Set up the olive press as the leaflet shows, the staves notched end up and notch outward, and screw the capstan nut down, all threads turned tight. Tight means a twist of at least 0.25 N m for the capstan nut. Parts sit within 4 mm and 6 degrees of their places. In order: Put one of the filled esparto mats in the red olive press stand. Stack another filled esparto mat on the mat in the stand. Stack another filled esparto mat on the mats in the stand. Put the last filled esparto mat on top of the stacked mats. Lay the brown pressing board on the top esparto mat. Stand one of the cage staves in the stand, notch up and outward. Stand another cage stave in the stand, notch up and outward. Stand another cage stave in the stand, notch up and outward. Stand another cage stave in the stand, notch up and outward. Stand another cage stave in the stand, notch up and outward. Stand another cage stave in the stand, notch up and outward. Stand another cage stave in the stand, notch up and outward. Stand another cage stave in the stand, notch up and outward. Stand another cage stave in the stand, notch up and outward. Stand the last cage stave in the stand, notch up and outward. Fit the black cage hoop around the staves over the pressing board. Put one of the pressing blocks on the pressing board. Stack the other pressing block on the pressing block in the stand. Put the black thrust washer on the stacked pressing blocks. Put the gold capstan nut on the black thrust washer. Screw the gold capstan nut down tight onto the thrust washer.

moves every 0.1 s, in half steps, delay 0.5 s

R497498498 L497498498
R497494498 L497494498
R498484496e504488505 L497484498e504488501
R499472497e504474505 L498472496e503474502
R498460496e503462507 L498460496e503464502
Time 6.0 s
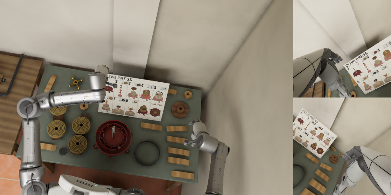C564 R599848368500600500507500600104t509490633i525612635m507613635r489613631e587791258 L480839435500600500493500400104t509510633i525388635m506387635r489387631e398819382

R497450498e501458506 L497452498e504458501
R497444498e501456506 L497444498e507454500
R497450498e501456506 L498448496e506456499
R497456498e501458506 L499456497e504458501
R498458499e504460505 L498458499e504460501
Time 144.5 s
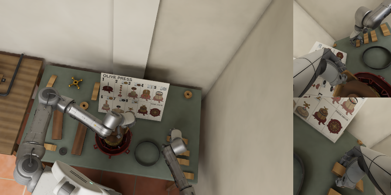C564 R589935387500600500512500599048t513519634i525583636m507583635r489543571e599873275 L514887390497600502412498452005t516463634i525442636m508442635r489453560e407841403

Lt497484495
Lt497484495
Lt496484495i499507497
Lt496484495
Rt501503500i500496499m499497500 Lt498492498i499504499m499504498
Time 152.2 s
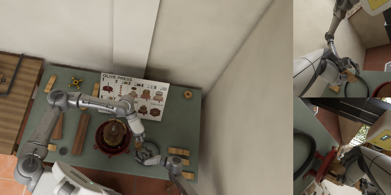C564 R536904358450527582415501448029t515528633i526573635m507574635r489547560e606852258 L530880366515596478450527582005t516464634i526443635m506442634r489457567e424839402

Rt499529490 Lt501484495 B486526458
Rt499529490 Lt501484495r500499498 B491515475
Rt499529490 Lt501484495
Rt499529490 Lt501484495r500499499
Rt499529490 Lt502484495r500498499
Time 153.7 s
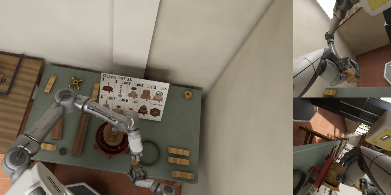C564 R530904334471527592405501469029t515528633i526573635m507574635r489547560e575852219 L526880343510596475471527592005t516464634i526443635m507442635r489453560e433839403

Lt502484495
Rt500500499i500501500m500501500 Lt501484495
Ri500501500m500501500 Lt501484495
Rt499496500i500505500m500505500 Lt501484495
Rt499492500i500508500m500508500r500498505 Lt501484495
Rt499493501m500506500 Lt501484495
Rt499496501i500503500r500499506 Lt501484495
Rr500499506 Lt501484495
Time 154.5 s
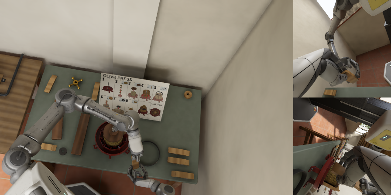C564 R530904334471527592405501469034t514525633i526575635m507576635r489547560e575852219 L526880343510596475471527592005t516464634i525443635m507442635r489453560e433839403

Rt500501500r500499505 Lt501484495
R499496490i499500500r500499504 Lt501484495
R505492474 Lt501484495
R514486461499504502500 Lt501484495
R523484455495508504500 Lt501485495
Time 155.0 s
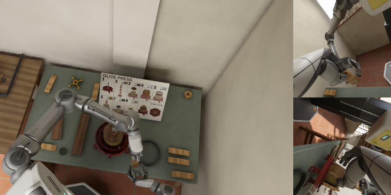C564 R530904334471527592405501469049t513518634i526583635m507583635r489545566e575852219 L526880343510596475471527592005t516464634i525443635m507442635r489453560e433839403

R535490473485520512500 L495498504502494501500t500485495
R550500512476536522500 L494498516507482504500t500485495
R560508540470548528500 L495498530513466509500t500485496
R563512549466554530500 L495498544519450510500t500485496
R564512548464554529500 L495498552523442513500t500484495
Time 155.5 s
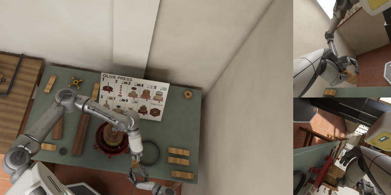C564 R533902328472528592404500471048t513519634i525583635m507583635r489544571e574847212 L526880343510596475471527592005t516464634i525443635m507442635r489453560e433839403

R564510548464554529500 L495496552524438514500t500484495
R566508549464556529500 L495496552524438514500t500484495
R567510551466556530500 L495498552526438512500t500484495
R567510551466554530500 L496500553526438512500t500484495
R568508553464554529500 L497500555524438514500t500484495
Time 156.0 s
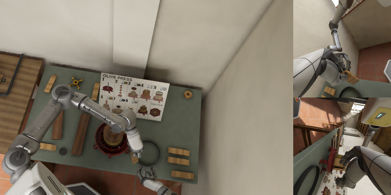C564 R549905334498548587404476511048t513519634i525583635m507583635r489544571e574846212 L525880351508599489444514581005t516464634i525443635m507442635r489453560e426829408

R570508554464554529500 L497498548523446513500t500484495m499505498
R570510554464556529500 L499498538519458510500t500484495
R570510554464556529500 L497498522513472506500t500485495
R572508555464554529500 L496498509t499485495m500506497
R573508553464554529500e521446610 Lt499485495
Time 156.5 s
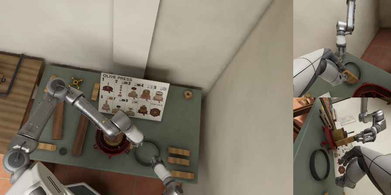C564 R568909346517577562431464563048t513519634i525583635m507583635r489544571e578845222 L524880366494599511408490538005t516464634i525443635m507442635r489453560e425819409

R574510554462554528500e512452616 Lt499485495
R563518546467546524500e503468615 Lt499485495
R543530533477532516500e496494589 Lt499485495
R524530518486520507500 Lt499485495
Lt499485495
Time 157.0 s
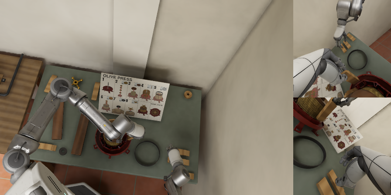C564 R588914359513596524481479596048t513519634i525583635m507583635r489544571e584834246 L524880374483597519402481510005t516464634i525443636m506442635r489453560e428817407

R502498501 Lt499485495
Lt499485495
Lt499485495
R496510499500500500500 L493502500500498500500t498485495
R496530499 L481506499500496500500t498485495
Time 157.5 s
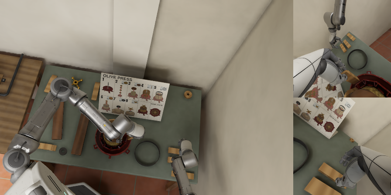C564 R600922367499600500514500599048t513519634i525583635m507583635r489544571e584831264 L524881374483597519402481510005t516464634i525443636m507442635r489453560e429817407

R496546499 L473508501500496500500t498485495
R497552501 L471510505500496500500t498485495
R496546499 L476512503t498485495e489502505
R497530498 L487510501t498485495
R497514498 L495508497t498485495
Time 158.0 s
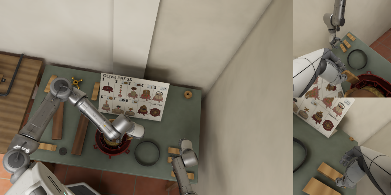C564 R600923367500600500514500599048t513519634i525583635m507583635r489544571e584833265 L523881374483597519402481510005t516464634i525443636m507442635r489453560e428818408

L498506496t498485495
L499502497t498485495
L502500494t498485495
L504500491t498485495
L507500490t497485495
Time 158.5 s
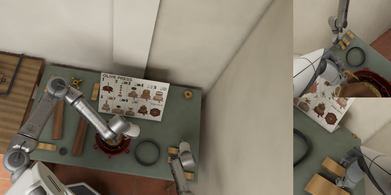C564 R600935367500600500514500599048t513519634i525583635m507583635r489544571e582840267 L518884375482597518402481507005t516464634i525443636m507442635r489453560e424819409

L501500496498500499500t497485495m500505498
L491498506493500493500t497485495
L482498517487500487500t497485495
L475502524484500485500t497485495i499510496m499506497
L472506524484500485500t497485495
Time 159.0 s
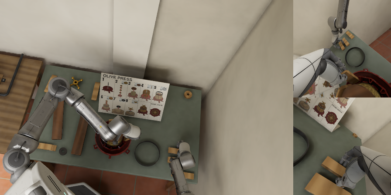C564 R600935367500600500514500599048t513519634i525583635m507583635r489544571e582840267 L519885373482597518402481507005t516464634i525443636m507442635r489453560e426820408

L473510526482500483500t497485495
L477514521484500487500t497485495i497509496
L484516513490500493500t497485495
L491514506t497485495
Lt497485495
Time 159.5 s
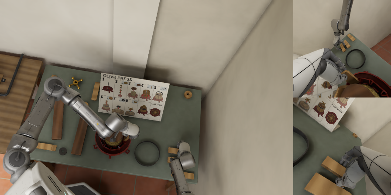C564 R600935367500600500514500599048t513519634i525583635m507583635r489544571e582840267 L517886376491599509401490509005t516463634i526443635m507441635r489453560e414825412

Lt497485495
L498498499t497485495
Lt497485495
Lt497485495
Lt497485495
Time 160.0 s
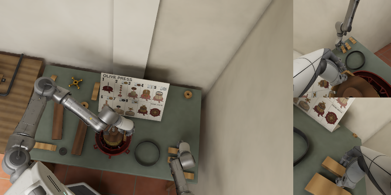C564 R600935367500600500514500599048t513519634i525583635m507583635r489544571e582840267 L513890380498600500400498510005t516464634i525443635m507442635r489453560e406830413

Rt501503500i500497500m500496500 Lt498492498i499505498m500503499
Rt501507500i500493500m500493500 Lt500499500i500501500m500501500
Rt502510500i500490500m500490500 Lt500501500i500499500m500499500
Rt502511500i500489500m500489500
Rt501508500i500495500m500495500 Lt500500499i500499500m500499500
Rt500505499i500498499m500497499 Lt500501500i500499500m500499500
Rt501518495i499493497m499492496r500500498 Lt499504500i500494500m500495500
Rt503529490i498486496m499486494r500500497 Lt499508500i500488500m500489500r500502505
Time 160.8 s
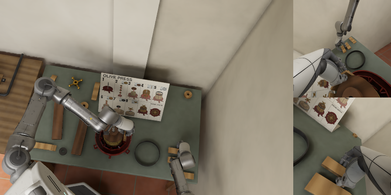C564 R600935367500600500514500599039t514523634i525578635m507578635r489544571e582840267 L513890380498600500400498509007t516465635i526442636m507441636r489453560e406830413

Rt503531488i498485495m499485493r500500497 Lt498510500i500486500m500487500
Rt503532488i498483495m499483493r500500497 Lt498510500i500486500m500487500r500501506
Rt503531489i498482495r500500497 Lt499509500i500489500m500489500r500501506
Rt503531489r500500497 Lt499505500r500501505
Rt503532489r500500497 Lt500502500r500502504
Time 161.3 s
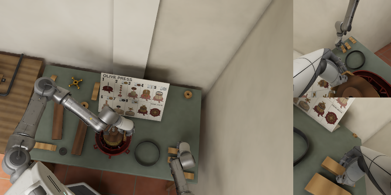C564 R600935367500600500514500599030t515527634i525574635m507574636r489544570e582840267 L513890380498600500400498509014t515468634i525438635m507437635r489453560e406830413

Rt503532489r500501497 Lt500499500r500501502
Rt503532488i498483495r500501497
Rt503532488m500484494r500501497
Rt503532488
Rt503532489r500501498
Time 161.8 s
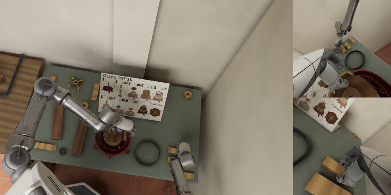C564 R600935367500600500514500599029t515528634i525573635m506573635r489544565e582840267 L513890380498600500400498509044t513481634i526420636m507420636r489456570e406830413

R497486498t503532489r499502499 L496494499
R497466498t503532488 L496484499
R496436499t503532488 L497464498
R493410500501498498500t502532488 L497442498
R481408504509492489500t502532488 L512426501501504496500
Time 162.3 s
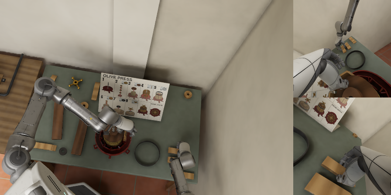C564 R600935367500600500514500599029t515528634i525573635m507573635r489545561e582840267 L513890380498600500400498509044t514479634i526420636m507419636r489457571e406830413

R460424510522482478500t502532488 L539416502504512491500
R443444513533472469500t502532488 L560414504503516488500e542448494
R434454516541466463500t502532489 L569416505504518486500e547448490
R431458517544466459500t502531489 L569416505504518486500e549454487
R431462517544466459500t502531488 L567416504506520487500
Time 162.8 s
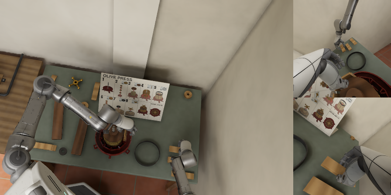C564 R600920368502600502513498599029t515528634i525573635m507573635r488547560e585831261 L514881380499600500400499510044t514479634i526420636m507419636r489457571e406823413

R433460518544464459500t502531489 L565414507508524488500
R433462518544464459500t502531489 L565416507511530491500
R435462519545466460500t502532489 L564418509515536496500
R437464518546466459500t502532488 L559424508517542499500
R438466517545466458500t502532488 L545438508520548506500
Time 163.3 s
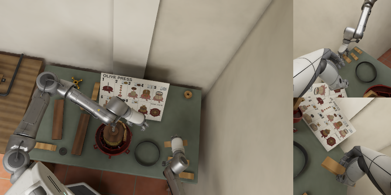C564 R586905373528589537481468593029t515528634i525573635m507573635r488547560e581851245 L531859381510599503404509525044t514479634i526420636m507419636r489457571e418810411

R439466520545466458500t502531489 L527456506522552514500
R438464521545466458500t502532488 L507474504522556522500
R440464522544466459500t502532488 L491494503521558526500
R441462523544464459500t502532488 L473514504518558531500
R442462526544464459500t502532488 L462530503516558537500e570492438
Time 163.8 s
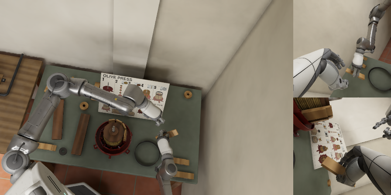C564 R570893380537553577439451563029t515528634i525573635m507573635r488547560e565880240 L549838384516598510418508556044t514479634i526420636m507419636r489457571e437800402

R442462526544466459500t502532488 L458540506516550534500
R442460526544466459500t502532488 L463548509513540528500
R447464525537470462500t502532488 L472542510508526520500
R460472521529476471500t502532488 L484522506
R475482512519484482500t502531488
